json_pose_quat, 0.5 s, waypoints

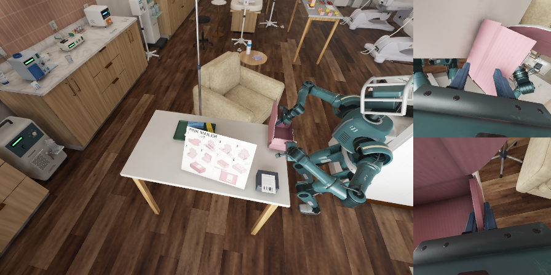R 504 -139 877, 55 -2 -84, -3 -100 1, 9. L 466 159 958, 0 -74 -67, 19 -66 73, 50. Base. Camera 826 972 1929, 13 -63 -76, -98 -20 0
{"right": {"position": [0.504, -0.139, 0.877], "rotation": [0.008, 0.958, -0.011, 0.286], "gripper": 0.009}, "left": {"position": [0.466, 0.159, 0.958], "rotation": [0.405, 0.910, 0.086, -0.037], "gripper": 0.050}, "base": [0.000, 0.000, 0.000]}

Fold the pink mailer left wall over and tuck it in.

{"right": {"position": [0.504, -0.138, 0.871], "rotation": [0.007, 0.958, -0.005, 0.287], "gripper": 0.007}, "left": {"position": [0.482, 0.103, 0.934], "rotation": [0.458, 0.882, 0.091, -0.055]}}
